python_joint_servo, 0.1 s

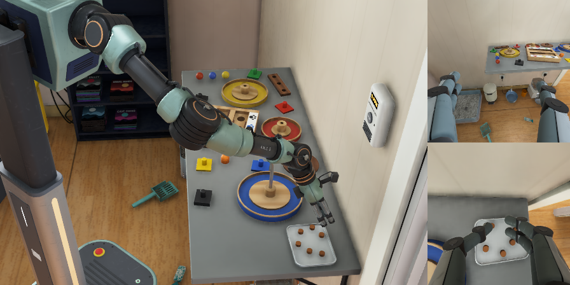R joints -23 67 65 52 -41 125, 322 -781 95, 19 -43 -88, -71 -68 18, 20, tips 0 -19 145, 12 18 146, -12 18 146. L joints -8 44 85 119 -52 -4, 516 334 198, 61 -72 -34, -78 -62 -8, 126, tips 0 75 145, 12 -74 147, -12 -74 147. Torso joints 883. Base. Camera -692 -1192 1213, 60 49 -63, 63 -78 0
right.servo_j([-0.405, 1.177, 1.139, 0.916, -0.710, 2.179])
right.gripper.move(0.020)
right.move_thumb(0.000, -0.019, 0.145)
right.move_index(0.012, 0.018, 0.146)
right.move_middle(-0.012, 0.018, 0.146)
left.servo_j([-0.131, 0.772, 1.475, 2.071, -0.911, -0.073])
left.gripper.move(0.126)
left.move_thumb(0.000, 0.075, 0.145)
left.move_index(0.012, -0.074, 0.147)
left.move_middle(-0.012, -0.074, 0.147)
torso.move(0.883)
base.move(0.000, 0.000, 0.000)

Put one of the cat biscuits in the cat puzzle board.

right.servo_j([-0.329, 1.106, 0.991, 0.924, -0.670, 2.090])
right.gripper.move(0.021)
right.move_index(0.012, 0.019, 0.147)
right.move_middle(-0.012, 0.019, 0.147)
left.servo_j([-0.130, 0.771, 1.474, 2.070, -0.912, -0.073])
